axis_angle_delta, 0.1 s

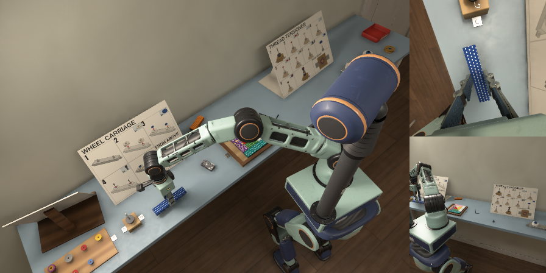R 292 608 55, 0 0 -100, 97 23 0, 31. Base. Camera -335 613 1217, 58 -19 -79, -44 -89 -10

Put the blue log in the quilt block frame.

position: 0.4 -1.6 3.4; rotation: 0.00 0.00 -1.00 4.0; gripper: 2.5
base: 0.0 0.0 0.0
